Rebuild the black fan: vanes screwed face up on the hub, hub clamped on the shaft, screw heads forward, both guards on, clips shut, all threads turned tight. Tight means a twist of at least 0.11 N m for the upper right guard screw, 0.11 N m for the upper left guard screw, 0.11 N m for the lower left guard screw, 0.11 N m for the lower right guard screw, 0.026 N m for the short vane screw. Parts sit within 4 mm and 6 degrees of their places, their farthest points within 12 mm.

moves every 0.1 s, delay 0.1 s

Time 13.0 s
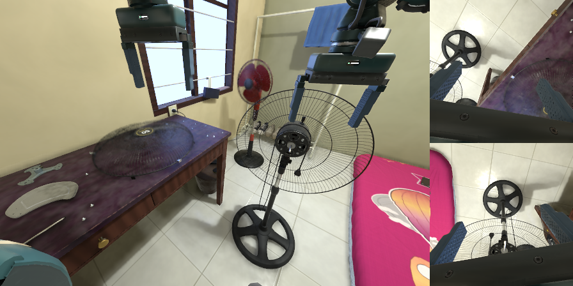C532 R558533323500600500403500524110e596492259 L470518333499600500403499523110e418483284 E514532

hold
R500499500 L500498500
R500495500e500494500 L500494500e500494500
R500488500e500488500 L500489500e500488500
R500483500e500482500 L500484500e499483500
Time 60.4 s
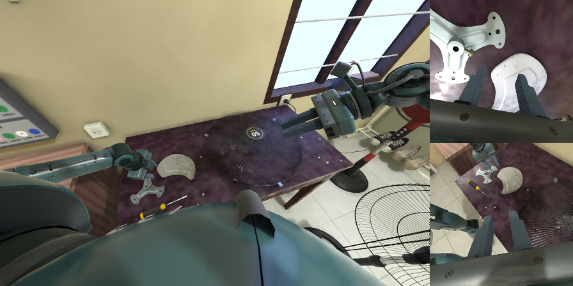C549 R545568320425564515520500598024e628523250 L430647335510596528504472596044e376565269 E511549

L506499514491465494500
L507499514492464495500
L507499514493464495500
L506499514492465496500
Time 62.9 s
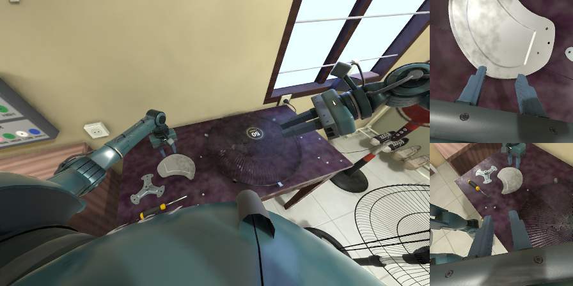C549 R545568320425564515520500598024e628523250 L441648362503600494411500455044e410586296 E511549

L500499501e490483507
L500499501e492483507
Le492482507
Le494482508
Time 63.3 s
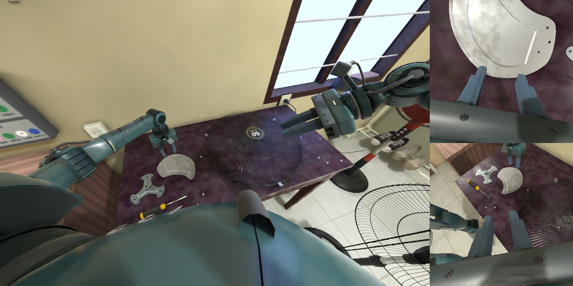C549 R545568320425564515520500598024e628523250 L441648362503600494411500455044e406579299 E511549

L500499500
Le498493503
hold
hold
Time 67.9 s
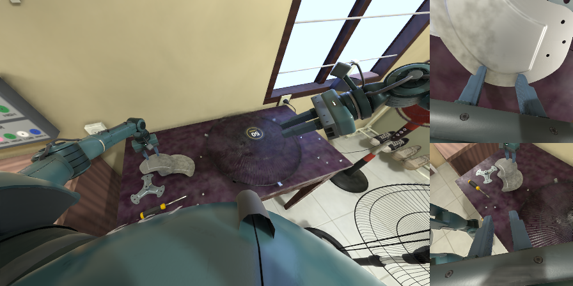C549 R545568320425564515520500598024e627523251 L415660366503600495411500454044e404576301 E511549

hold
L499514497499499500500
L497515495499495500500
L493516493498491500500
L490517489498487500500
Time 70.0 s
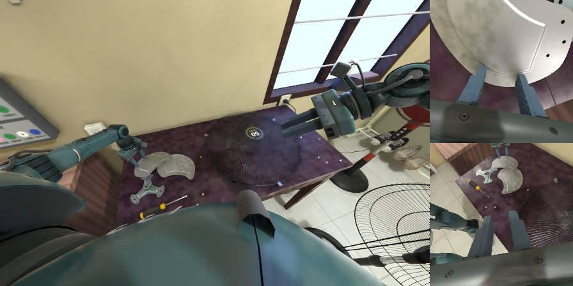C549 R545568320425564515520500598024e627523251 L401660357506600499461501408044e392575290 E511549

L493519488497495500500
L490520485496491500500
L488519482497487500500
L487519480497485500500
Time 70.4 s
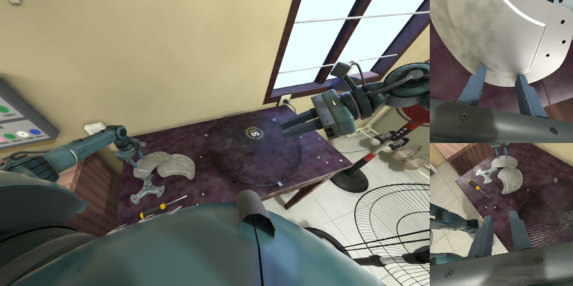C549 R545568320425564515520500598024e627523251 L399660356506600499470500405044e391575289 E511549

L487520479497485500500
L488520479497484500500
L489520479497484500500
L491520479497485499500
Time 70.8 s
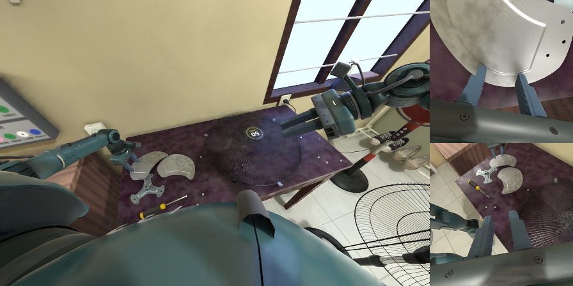C549 R545568320425564515520500598024e627523251 L395660351506600500489501401044e386574284 E511549

L492520478497485499500
L495520478497484500500
L498520478497484500500
L501520479497486499500
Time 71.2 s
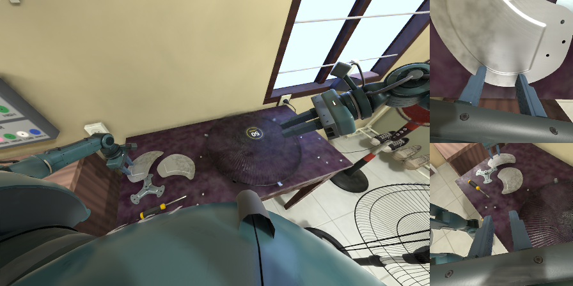C549 R545568320425564515520500598024e627523251 L391660345506600502515501401044e382571279 E511549

L503520481497489499500
L504520485497493499500
L504519488
hold
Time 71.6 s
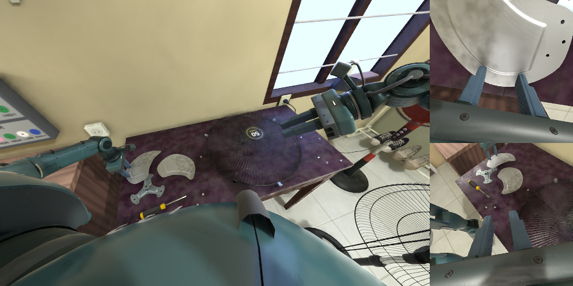C549 R545568320425564515520500598024e627523251 L391660342506600502527501404044e379569276 E511549

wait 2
L506517492
L509514493
L512512495497500498500
L513510498
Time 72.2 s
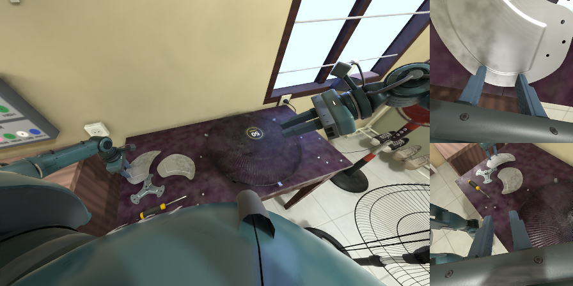C549 R545568320425564515520500598024e627523250 L392660341505600502528500404044e379569276 E511549

L515509500
L514508501
L512508501
hold
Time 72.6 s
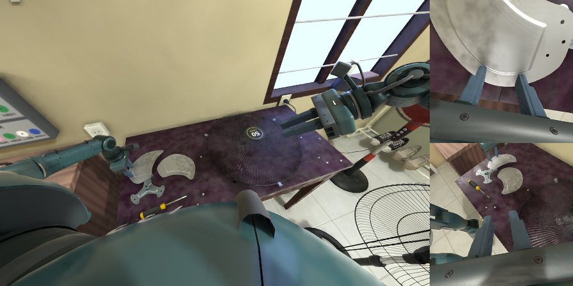C549 R545568320425564515520500598024e628523250 L396660342506600501529500404044e380570277 E511549

L505507498
L504507498498500498500
hold
hold
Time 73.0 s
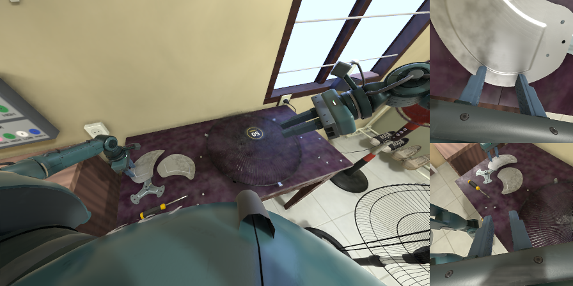C549 R545568320425564515520500598024e628523250 L397660342506600501529499404044e381570277 E511549

L504508499499501499500
L505507500500501499500
L505507501501501499500
L504507500500500499500
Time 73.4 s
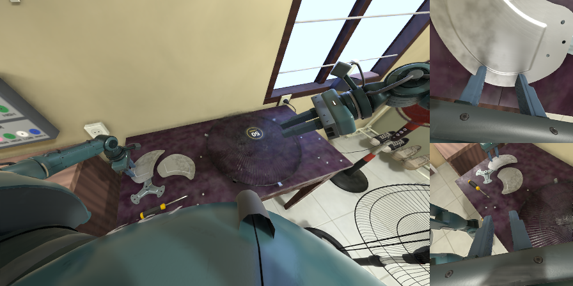C549 R545568320425564515520500598024e628523250 L397660343506600502528500404044e381570277 E511549

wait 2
L503507500
L503507501500501499500
L504507502
L504507502500501499500
hold
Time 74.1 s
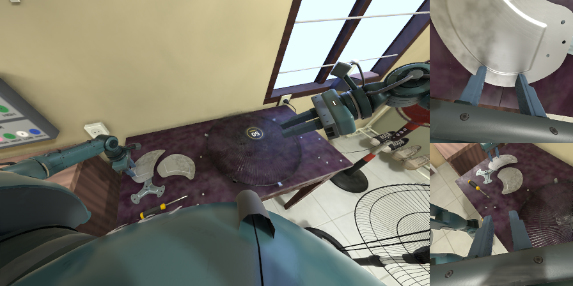C549 R545568320425564515520500598024e628523250 L397660343506600502528500404044e381571277 E511549

hold
L501501501
L503501501
L503500501
L503497500
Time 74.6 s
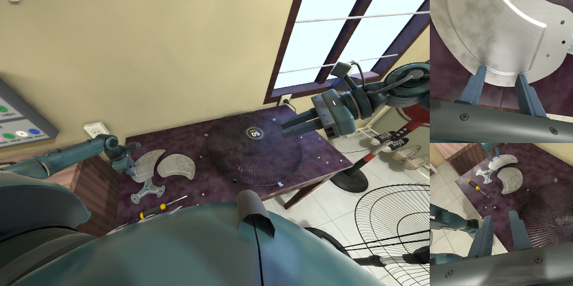C549 R545568320425564515520500598024e628523250 L398660343506600502527500404044e381571277 E511549

L501494500
L500492500
L501495500
hold
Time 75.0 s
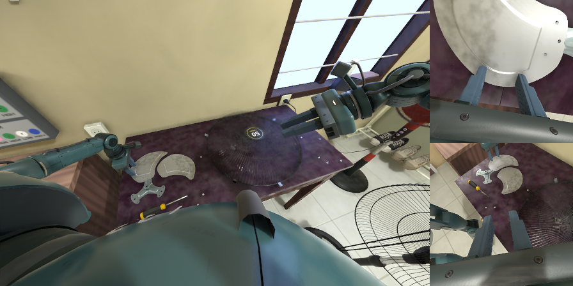C549 R545568320425564515520500598024e628523250 L398658343506600502527500404044e381569277 E511549

hold
hold
L500504500500498500500
L501507500500497500500
hold
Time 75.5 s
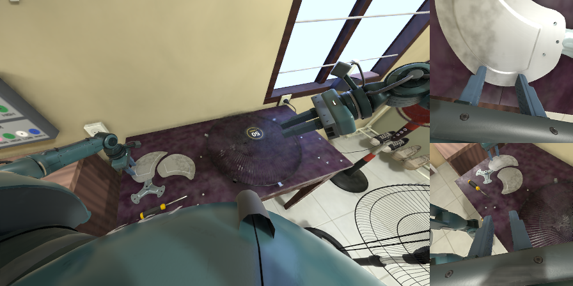C549 R545568320425564515520500598024e628523250 L399657343507600502527500404044e381569277 E511549

L500502500500499500500
hold
hold
L500501500
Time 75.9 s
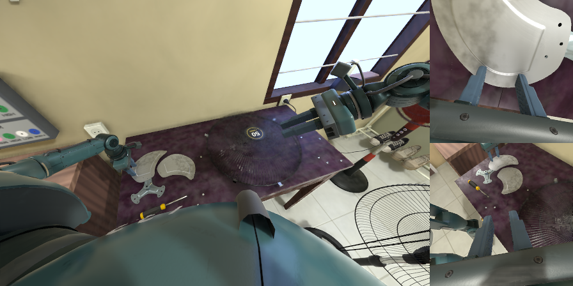C549 R545568320425564515520500598024e628523250 L399659343507600502530500405044e381570277 E511549

L500503500
L501506500
L501507500
L501509500
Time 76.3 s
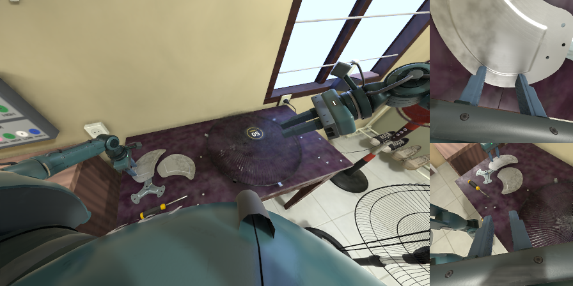C549 R545568320425564515520500598024e628523250 L399660343507600502530500405044e381571277 E511549

hold
hold
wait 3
L501508499
L501507499500501500500
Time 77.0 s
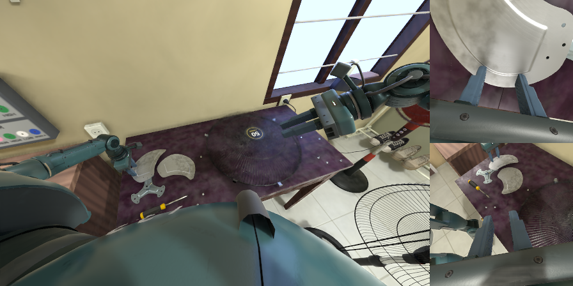C549 R545568320425564515520500598024e627523250 L398660344506600502531500405044e381571278 E511549

L501507499500502500500
hold
L501506499
L501506499500501499500
hold
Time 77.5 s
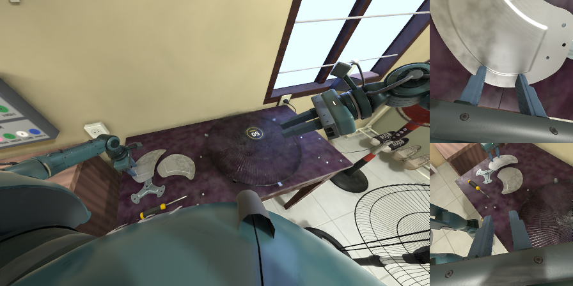C549 R545568320425564515520500598024e628523250 L398660344506600502529501404044e381571277 E511549

hold
L500501500
L501501499
L501499499
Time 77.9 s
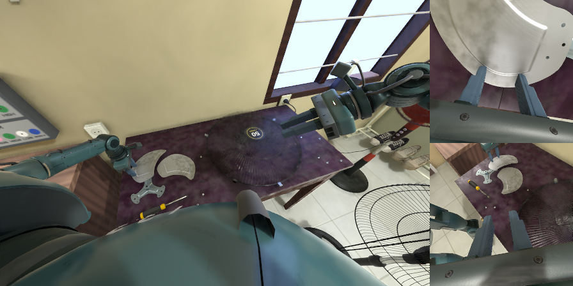C549 R545568320425564515520500598024e628523250 L399660343506600502529500404044e381571277 E511549

L501497499
L500494500
L500493500
hold
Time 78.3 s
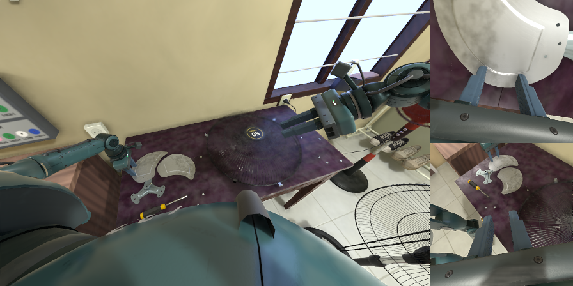C549 R545568320425564515520500598024e628523250 L399658343506600502529500404044e381570276 E511549

hold
L500500500
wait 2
L500489500
L500476500
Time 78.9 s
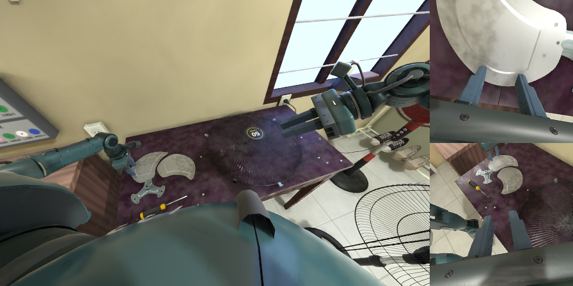C549 R545568320425564515520500598024e628523250 L399657343506600502529500404044e380569276 E511549

L500463501
L501456501
L500459501
L500470500
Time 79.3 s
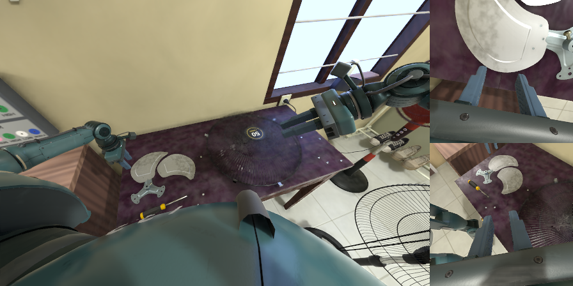C549 R545568320425564515520500598024e628523250 L399641343506600503528501404044e376562274 E511549

L500484500
hold
hold
hold
hold
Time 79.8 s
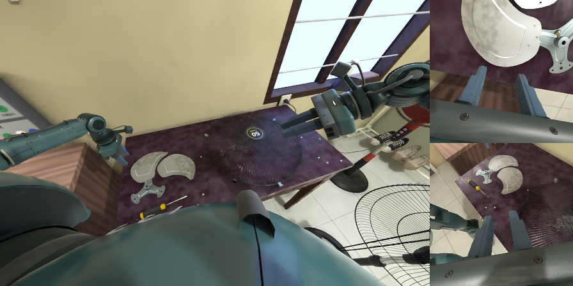C549 R545568320425564515520500598024e628523250 L399635343506600502529500404044e375558273 E511549

hold
B500501505
B500502515
B500503527
B500503537
B501504547
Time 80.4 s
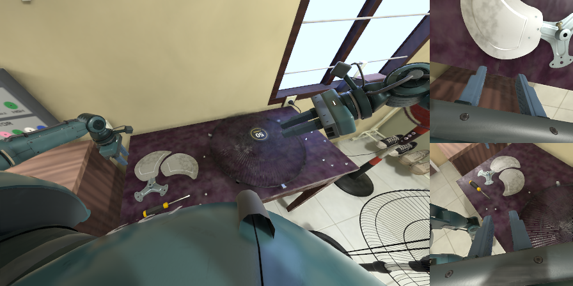C549 R545568320425564515520500598024e628523250 L399635343506600502529500404044e375558273 E511549

B501506555
B501507564
B500507570
B500507575
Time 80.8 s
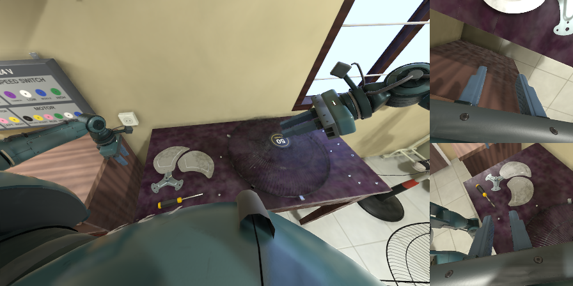C549 R545568320425564515520500598024e628523250 L399635343506600502529500404044e375558273 E511549

B500508579
B500509581
B500509581
B501508581
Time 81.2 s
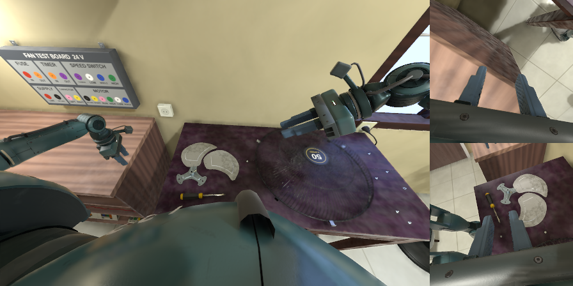C549 R545568320425564515520500598024e628523250 L399635343506600502529500404044e375558273 E511549

B501507578
B500507574
B500507568
B500507561
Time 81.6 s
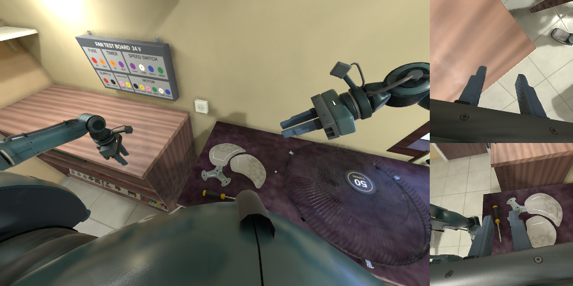C549 R545568320425564515520500598024e628523250 L399635343506600502529500404044e375558273 E511549

B501506553
B501504544
B500503534
B500502524
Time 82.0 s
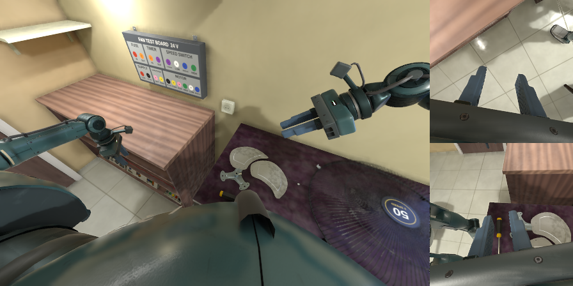C549 R545568320425564515520500598024e627523252 L399635343506600502529500404044e374558272 E511549

B500502513
hold
hold
hold
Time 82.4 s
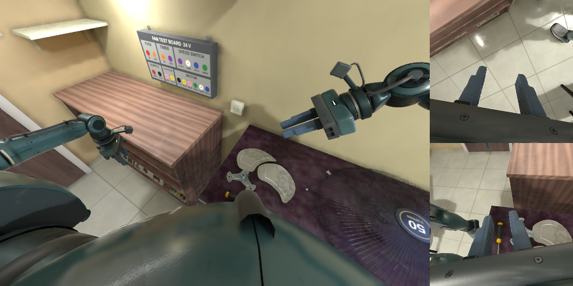C549 R545568320425564515520500598024e628523250 L399636343506600502529500404044e375558273 E511549

hold
hold
L514501495499502495478
L531501488499503489500
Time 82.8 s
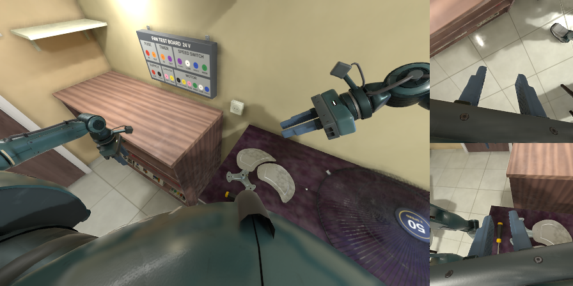C549 R545568320425564515520500598024e628523250 L399635343506600502529500404044e375558273 E511549

L547501482498505484500
L557501478498506481500
L562502476498507479500
L563501475498507479500
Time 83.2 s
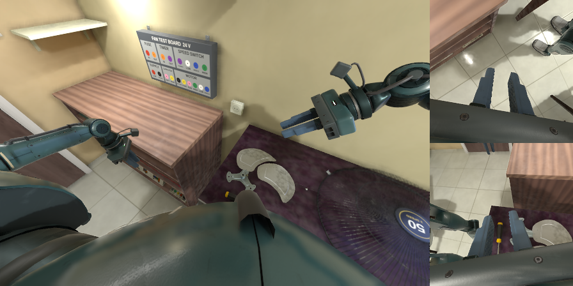C549 R545568320425564515520500598024e628523250 L417636336527596499521493403022e374558272 E511549

L562501476499507480500
L562501476500507481500
L562501476500507483500
L561501475501507485500
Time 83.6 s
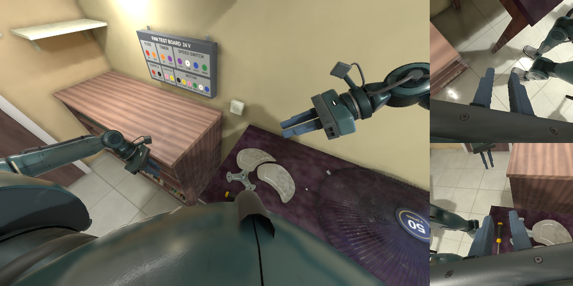C549 R545568320425564515520500598024e628523250 L440637327550586493509487401022e376564271 E511549

L561501475501507486500
L560501476502507488500e515525504
L559501476502507490500
L559501476503507492500
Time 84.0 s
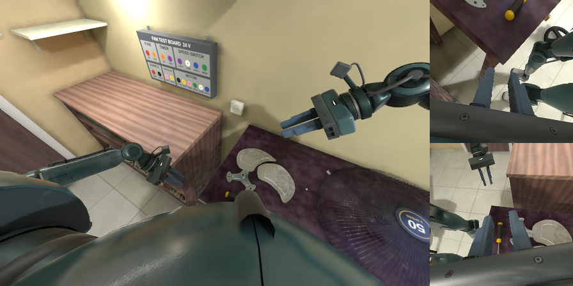C549 R545568320425564515520500598024e628523250 L469637315568572488495488401022e381575272 E511549

L559502475503507494500
L558502475503508496500
L558503475503508498500
L558503475504508500500
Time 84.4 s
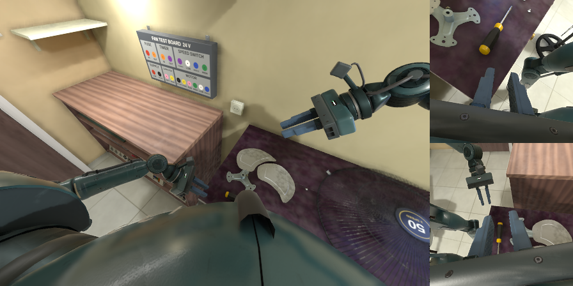C549 R545568320425564515520500598024e628523250 L494638305573566483483493402022e392587275 E511549

L558503475504508501500
L557504475503508503500
L556504476503507504500
L556504476504507505500
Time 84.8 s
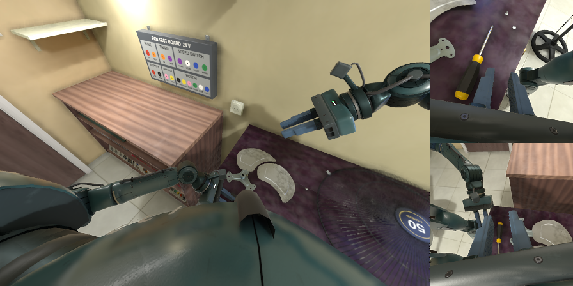C549 R545568320425564515520500598024e628523250 L519639294570568478471498404022e411599280 E511549

L556504475503508505500
L555505476503507505500e559508509
L552513477502506504500e556505504
L545522480502504504500
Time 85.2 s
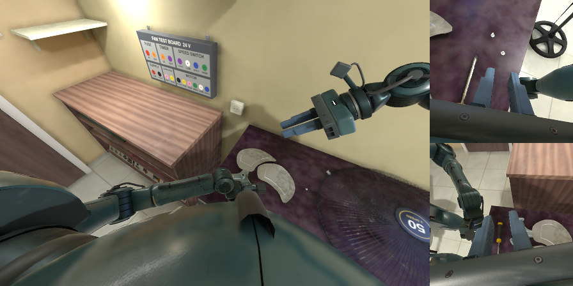C549 R545568320425564515520500598024e628523250 L543641284562574474461500408022e435605284 E511549

L534527485501502502500
L522525490
L510517495
hold
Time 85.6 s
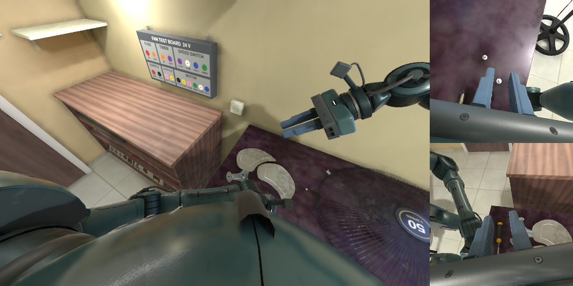C549 R545568320425564515520500598024e628523250 L558651278558577473458500409022e452606281 E511549

L500501501
hold
L500500500
hold
L499501500
L499505499
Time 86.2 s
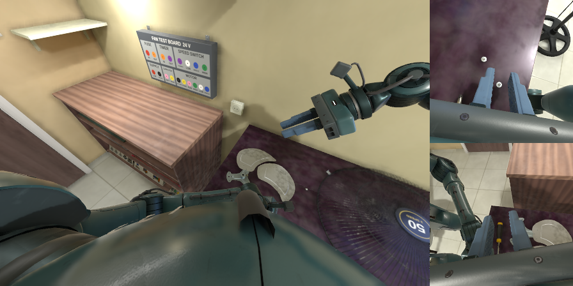C549 R545568320425564515520500598024e628523250 L559653277558577473458500409022e453607280 E511549

L498508499
L498507499
L499503500
hold
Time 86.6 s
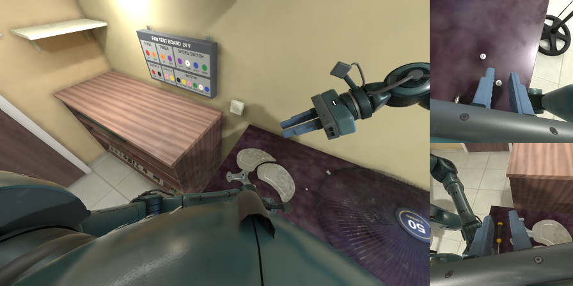C549 R545568320425564515520500598024e628523250 L558655277558577473458500409022e453607279 E511549

hold
L500501500
L500503500
L500505500
L500506500
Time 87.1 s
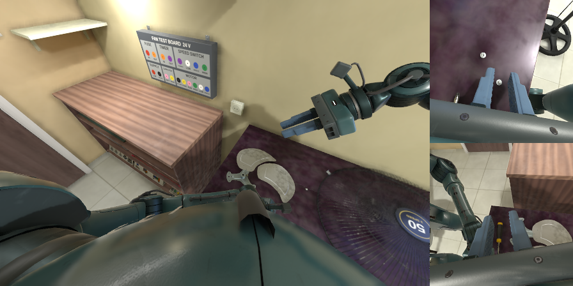C549 R545568320425564515520500598024e628523250 L558656277558577473458500409022e453607279 E511549

L500506499
L500505499
L500505500
L500505500
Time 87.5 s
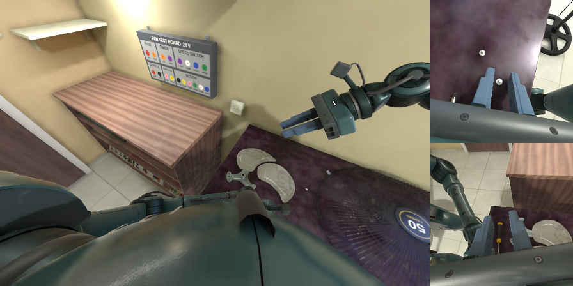C549 R545568320425564515520500598024e628523250 L558659277558577473458500409022e453607279 E511549

L500505500
L500500500
hold
hold
